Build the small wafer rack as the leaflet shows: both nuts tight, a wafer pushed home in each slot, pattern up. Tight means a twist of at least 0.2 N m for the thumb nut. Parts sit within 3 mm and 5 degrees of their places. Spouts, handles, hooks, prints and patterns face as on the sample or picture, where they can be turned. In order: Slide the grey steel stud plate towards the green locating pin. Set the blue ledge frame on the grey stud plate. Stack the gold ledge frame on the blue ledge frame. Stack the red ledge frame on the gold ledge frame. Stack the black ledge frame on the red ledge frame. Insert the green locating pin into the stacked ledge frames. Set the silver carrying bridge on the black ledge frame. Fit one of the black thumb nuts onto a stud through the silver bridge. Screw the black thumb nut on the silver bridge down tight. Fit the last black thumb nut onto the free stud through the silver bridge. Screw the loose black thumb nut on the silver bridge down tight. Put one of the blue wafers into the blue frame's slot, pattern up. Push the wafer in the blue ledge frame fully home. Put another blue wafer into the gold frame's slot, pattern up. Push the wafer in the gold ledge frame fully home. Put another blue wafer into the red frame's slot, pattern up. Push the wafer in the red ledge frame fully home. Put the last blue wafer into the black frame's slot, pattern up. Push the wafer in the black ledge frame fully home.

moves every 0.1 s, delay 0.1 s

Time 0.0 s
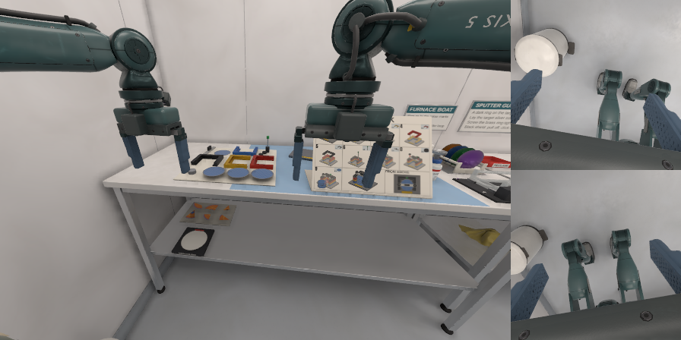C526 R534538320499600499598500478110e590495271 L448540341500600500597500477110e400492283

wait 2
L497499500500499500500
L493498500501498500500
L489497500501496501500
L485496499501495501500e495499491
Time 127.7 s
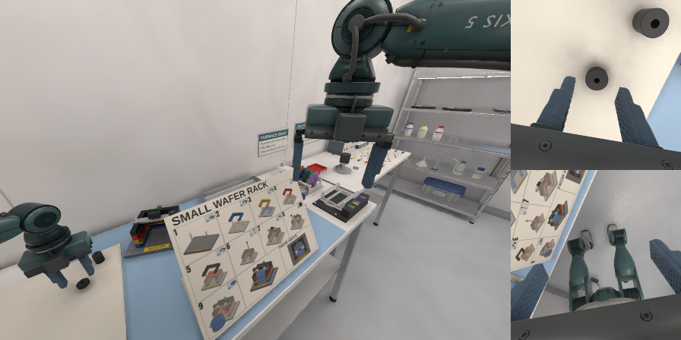C526 R534538320499600499598500478110e590494271 L377618328500600501579500561044e367544256

L500518501
L500520501500501500500
L500515501
L500509500
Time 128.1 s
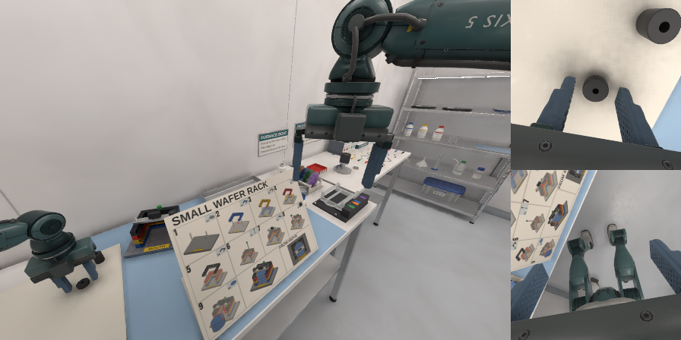C526 R534538320499600499598500478110e590494270 L377625328500600501580499560044e368544258

hold
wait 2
L500499500500500500460
L500500500500500500460
L500500500500500500460
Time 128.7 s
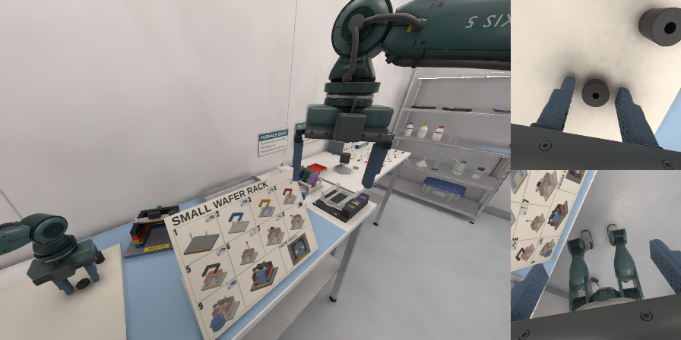C526 R534538320499600499598500478110e590494270 L377626328500600501580500560038e368544259

L500500500500500500466
hold
hold
L500493501500499500500
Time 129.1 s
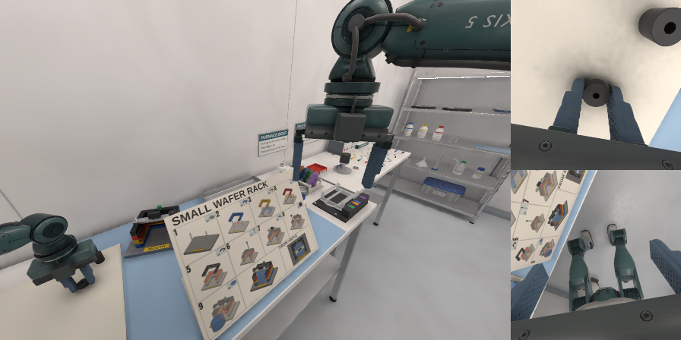C526 R534538320499600499598500478110e590494270 L377626328500600501580500560026e368544259

L501482502500497500500
L504475509500487500500
L509474521500472500500
L513475530500460500500
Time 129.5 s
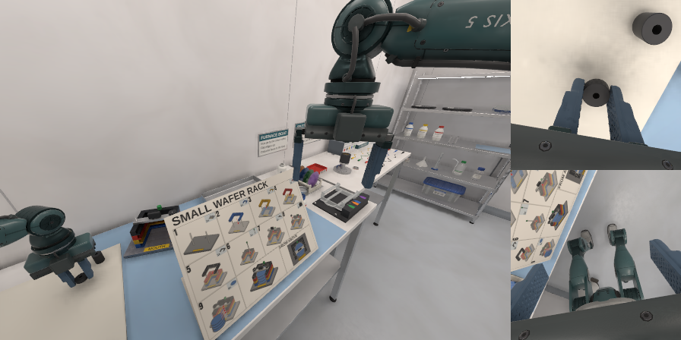C526 R534538320499600499598500478110e590494271 L378620330500600501575499566026e368544258

L515476534500455500500
L516475535500453500500
L516475534500452500500
L515475535500452500500
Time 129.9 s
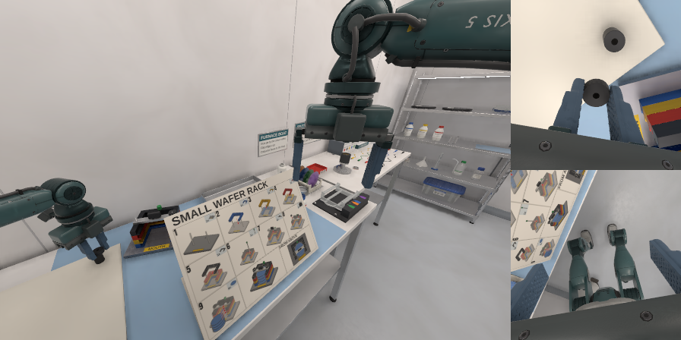C526 R534538320500600499598500478110e590494271 L384609344500600501520499598026e370545270

Re500500500 L515476535500453500500e514497534
L515476534500453500500e516494533
L515475534500453500500
L513482530500458500500
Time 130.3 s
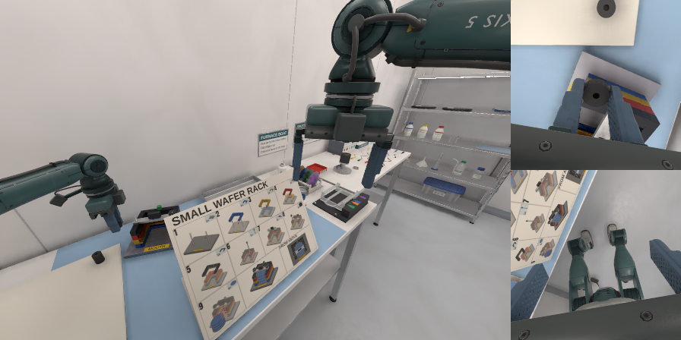C526 R534538320500600499598500478110e590494270 L392597361501600500444500583026e379544289

L510494524500467501500
L507505516501478501500
L503514507501490500500
L500515501
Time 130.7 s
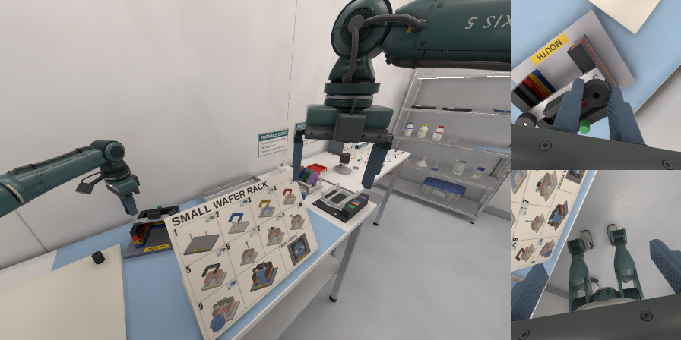C526 R534538320500600499598500478110e590494270 L396596370500600501414500551026e384545296

hold
L500502500
hold
hold
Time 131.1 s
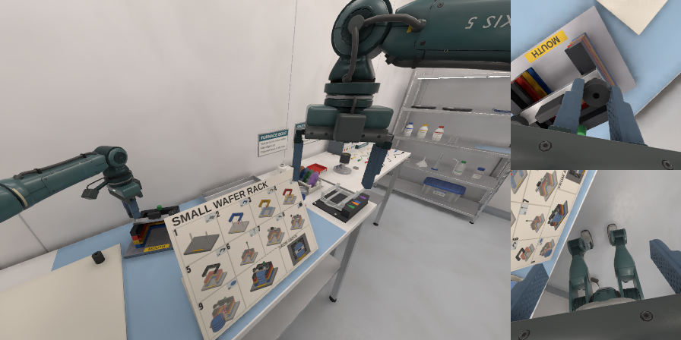C526 R534538320499600499598500478110e590494271 L396599370500600501414500551026e383545295

L500501500
L501503499
L501505499
L500505500
L500505501
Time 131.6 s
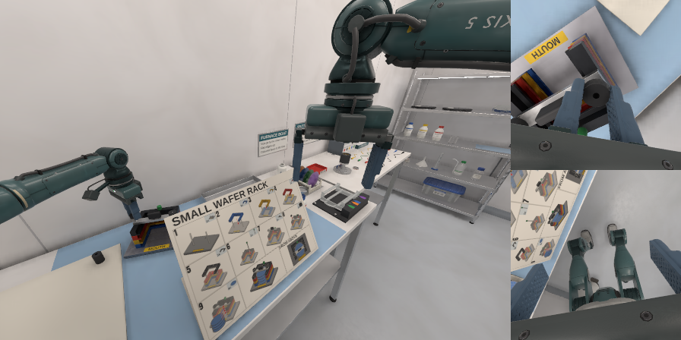C526 R534538320499600499598500478110e590494271 L396600370500600501414500551026e383546295

L500505500
L500505500
L500505500
L500504500
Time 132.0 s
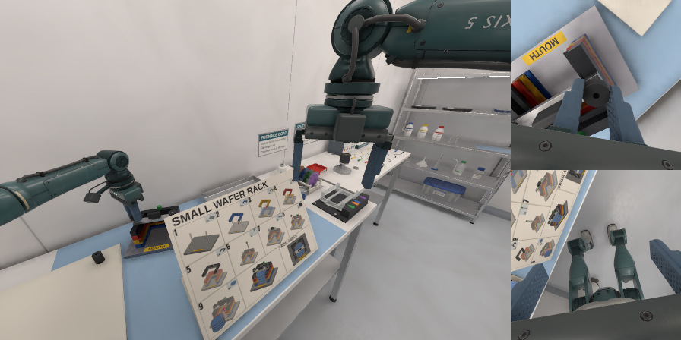C526 R534538320499600499598500478110e590494271 L396602370500600501414500551026e383546295

hold
hold
L500502500500525500500
L500502500500549500500e500498501
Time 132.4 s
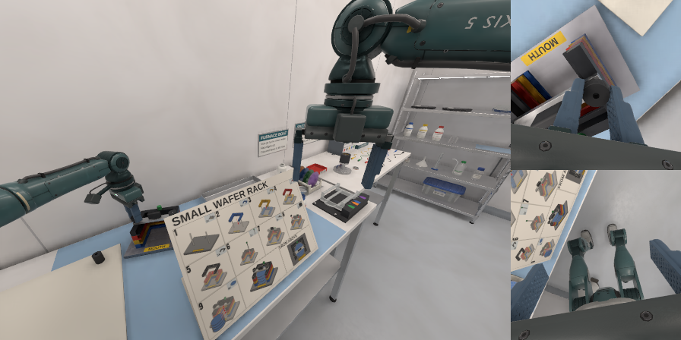C526 R534538320499600499598500478110e590494271 L396603370500600501416500555026e383546295

L500502500500558500500
L500502500500559501500
L500502500500558501500
L500502500500559500500
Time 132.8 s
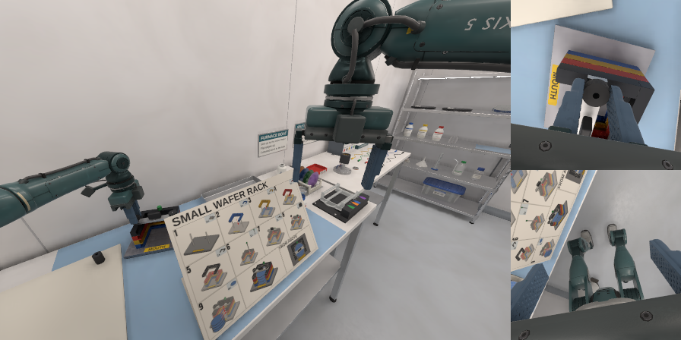C526 R534539320499600499598500478110e590494271 L396603370500600501486499599026e383546296

L500502500500559500500e499498500
L500502501500559500500
L500502501500559500500
L500502501500559500500
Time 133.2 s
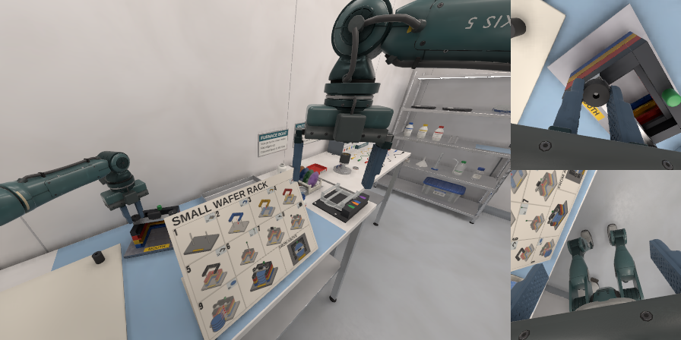C526 R534538320499600499598500478110e590494271 L396603370500600501575500566026e383546296

L500502501500559500500
L500502501500559500500e500499501
L500502501500559500500
L500502501500559500500
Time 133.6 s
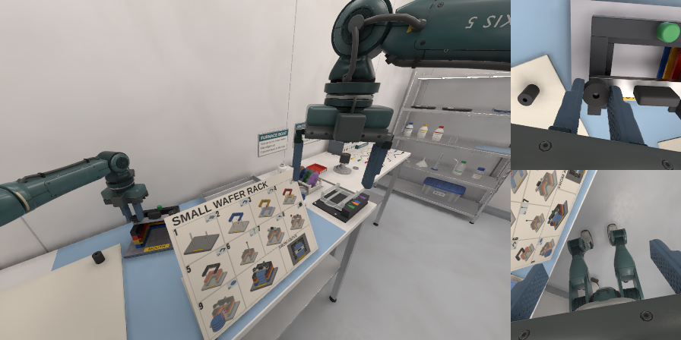C526 R534538320499600499598500478110e590494271 L396603369500600500599500485026e383546296

L501502501500559500500
L501501501500559500500e500498501
L501501501500559500500
L501501501500559500500
